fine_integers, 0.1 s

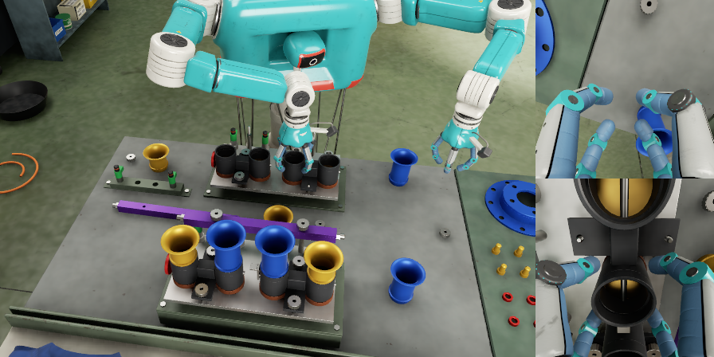R 391 -69 109, 1 1 -100, 46 -89 0, 67, tips 0 -40 122, 39 0 123, 0 41 123, -40 0 123. L 502 298 147, -1 0 -100, 78 -63 -1, 34, tips 0 24 123, 25 0 123, 0 -24 123, -24 0 123. Base. Camera 1277 -297 916, -71 13 -69, 17 99 0
39090,-6855,10934,-30496,-7391,-166,6724,0,-3996,12244,3936,0,12259,0,4068,12298,-4043,0,12287,50199,29827,14683,-28333,-13486,140,3423,0,2407,12319,2457,0,12325,0,-2356,12287,-2356,0,12298,0,0,0

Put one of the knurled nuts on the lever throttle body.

39119,-6930,11294,-30502,-7387,-157,6803,0,-4029,12248,3955,0,12283,0,4182,12305,-4066,0,12272,50194,29829,14698,-28331,-13486,140,3441,0,2386,12289,2505,0,12347,0,-2337,12212,-2358,0,12272,0,0,1
